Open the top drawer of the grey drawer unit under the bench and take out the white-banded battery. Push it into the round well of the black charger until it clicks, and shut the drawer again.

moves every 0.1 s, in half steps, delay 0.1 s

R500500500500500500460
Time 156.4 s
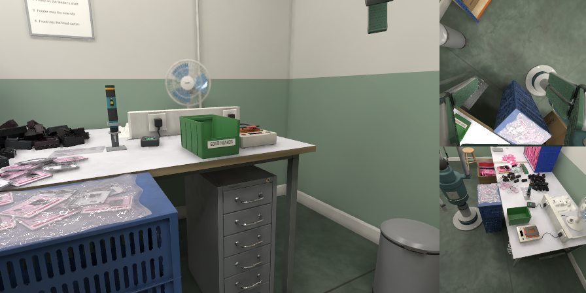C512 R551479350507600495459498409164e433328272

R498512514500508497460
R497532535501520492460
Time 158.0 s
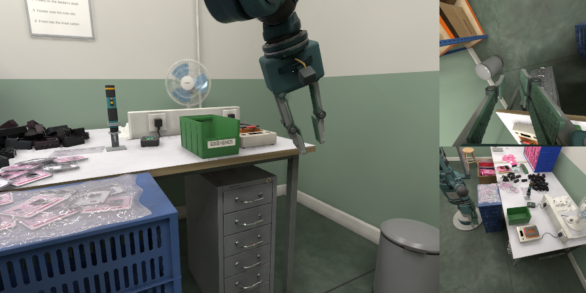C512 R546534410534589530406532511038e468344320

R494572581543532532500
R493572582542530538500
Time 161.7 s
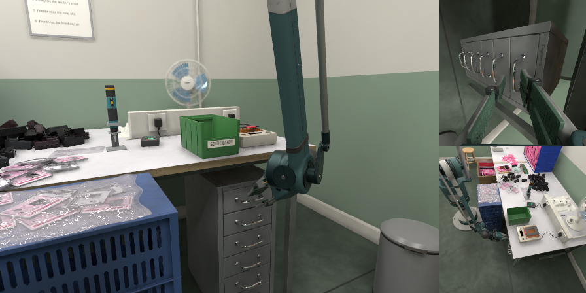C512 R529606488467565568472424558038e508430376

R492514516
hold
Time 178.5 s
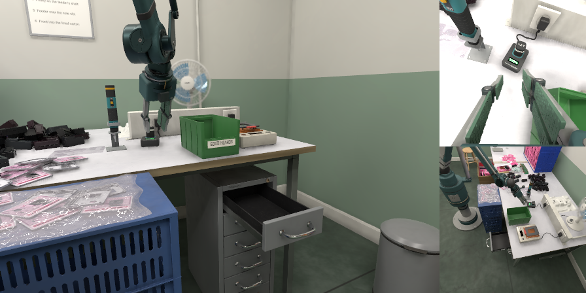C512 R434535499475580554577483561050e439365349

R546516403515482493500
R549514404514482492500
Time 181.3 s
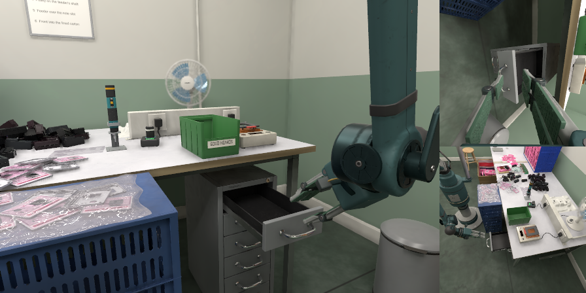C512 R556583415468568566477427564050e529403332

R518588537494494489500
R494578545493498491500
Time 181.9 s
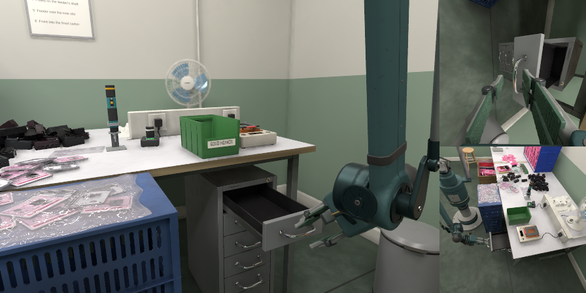C512 R559604425470573562468432566050e532417343

hold
hold
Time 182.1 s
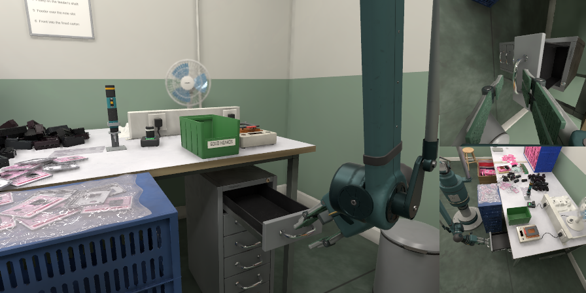C512 R559604425471573562468432566050e532416343

R494510512
R488520524
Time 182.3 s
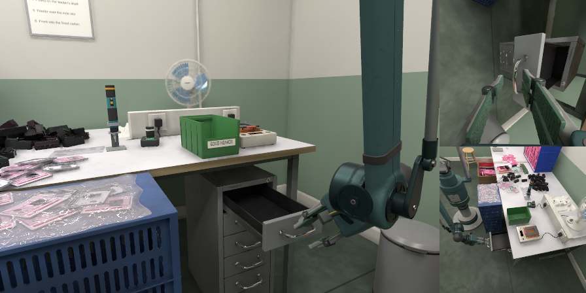C512 R559604425471573562468432566050e532417344

R485522532
R481516535501500502500
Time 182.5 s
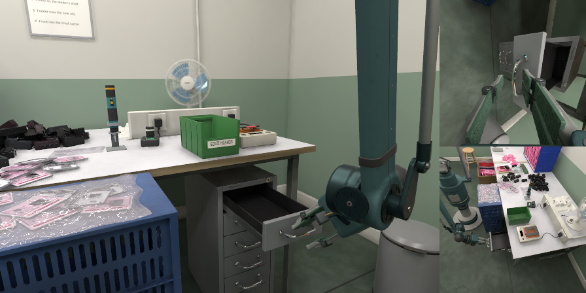C512 R557607428471573562468432566050e531419347

R477510548504500502500
R469506565507500502500
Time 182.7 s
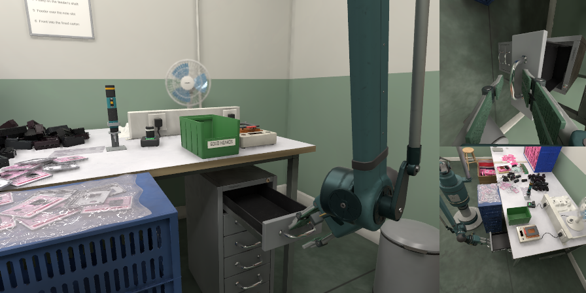C512 R555608432470573562469431566050e530421349

R462502578507500502500
R461502581505500504500
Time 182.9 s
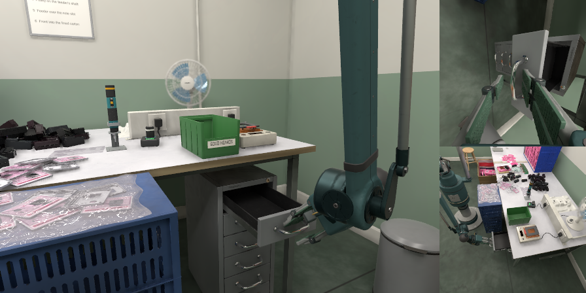C512 R551609440469571564469429564050e528423354

R463500582505500504500
R461500581507500502500
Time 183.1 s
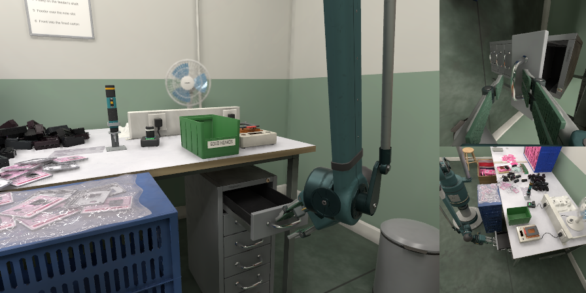C512 R547609449469570565470428563050e524425359

R461500581507500502500
R461500581507500502500
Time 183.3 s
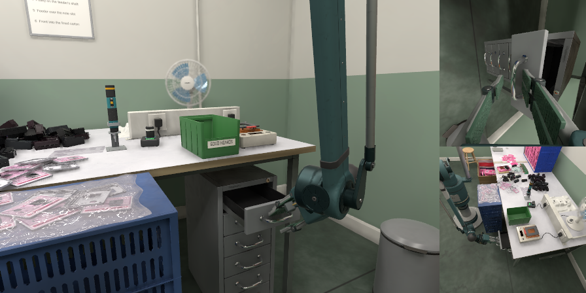C512 R543609458468568566471427562050e521427364

R461500581
R463500579506500501500
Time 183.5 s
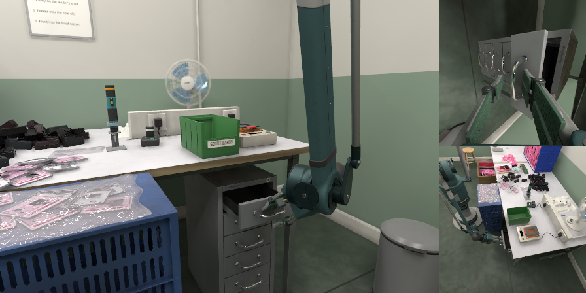C512 R539609467468567567471426561050e517428368

R462500578
R462500578504500502500
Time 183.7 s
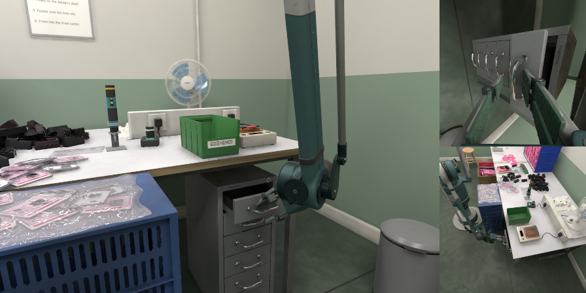C512 R535609475468566568471425560050e513430372

R467500566
R475500552504500502500
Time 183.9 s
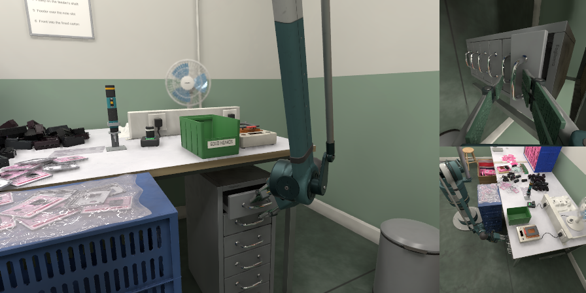C512 R531609484467566568472425559050e510431376

R482500539
R485500529
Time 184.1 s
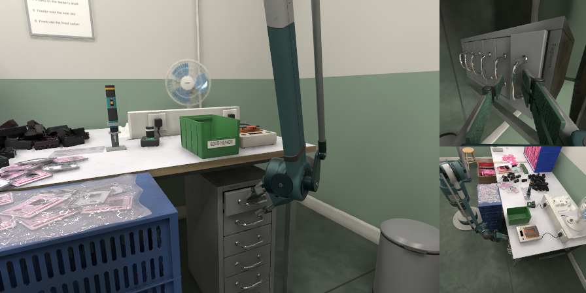C512 R528609489467565568472424559050e508432378

R492500516
hold
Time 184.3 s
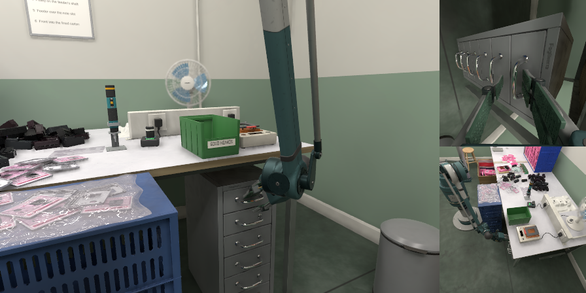C512 R527609492467565569472424558050e507433378

hold
R506488485500500500540
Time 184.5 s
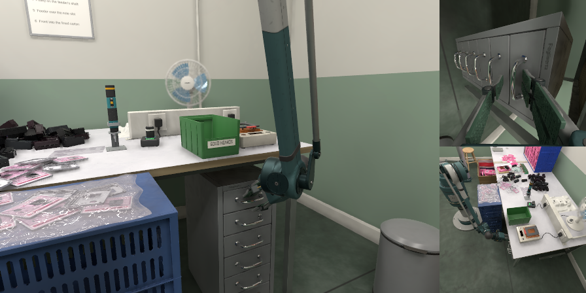C512 R527609492467564569472424558050e507433379

R515476468500500500540
R527470446500500500540
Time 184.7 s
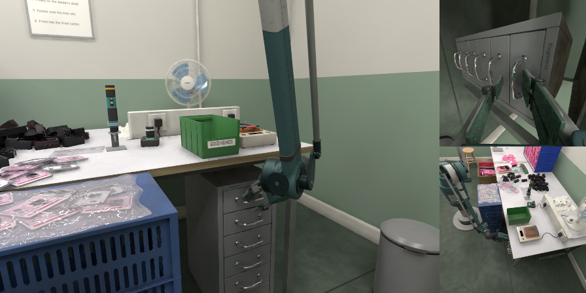C512 R528607489467565569472424558050e508430376

R533472431500500500540
R536474422500500500540
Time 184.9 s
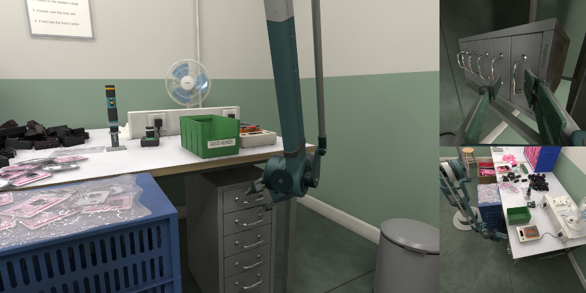C512 R531604483467564569472424558081e511426372

R538480422
R536482426
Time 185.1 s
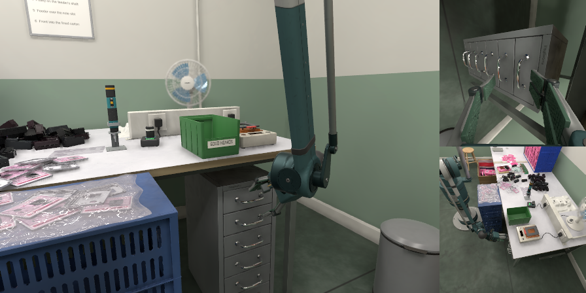C512 R535601474468564569472423558106e514423367

R534484430
R527488444
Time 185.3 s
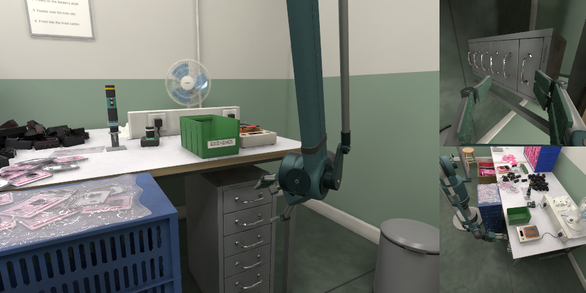C512 R539599466468564570472423558110e518420363

R519492460
R510498480
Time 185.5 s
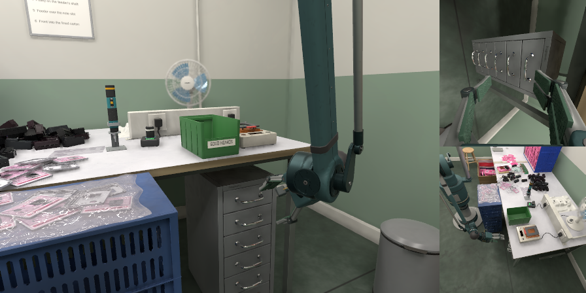C512 R541598460468564570472423558110e519419360

hold
R500500500
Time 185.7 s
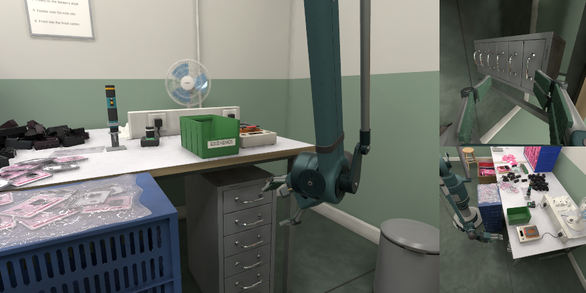C512 R542598459467564569472423558110e520419359

hold
hold
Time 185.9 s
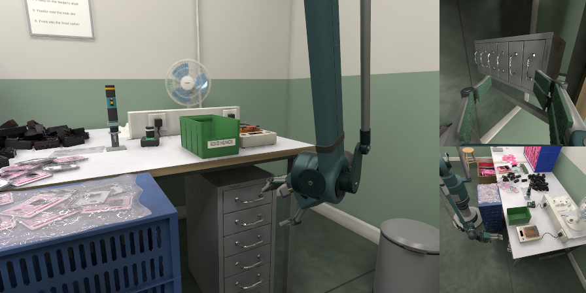C512 R542598459467564569472424558110e520418359

hold
hold
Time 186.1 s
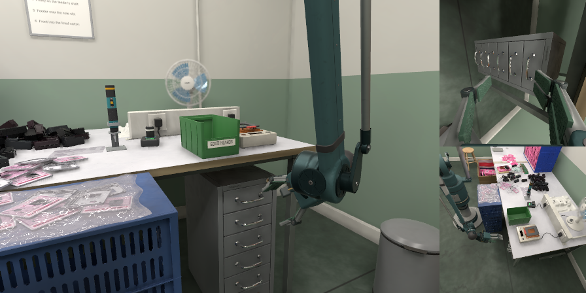C512 R542598459467565569472424558110e520418359

hold
hold
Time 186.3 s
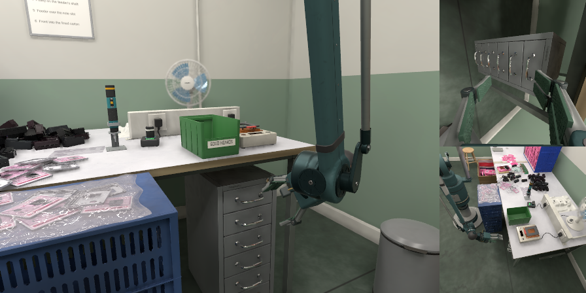C512 R542598459467565569472424558110e520418359

hold
hold
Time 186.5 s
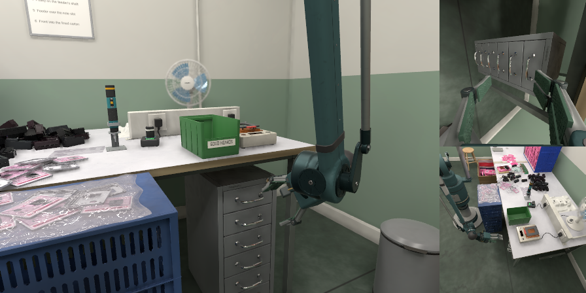C512 R542598459467565569472424558110e520418359

hold
hold
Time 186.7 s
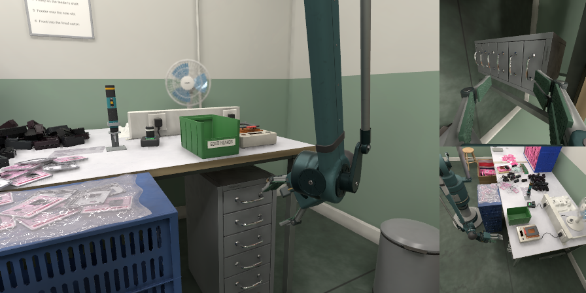C512 R542598459467565569472424558110e520418359

done
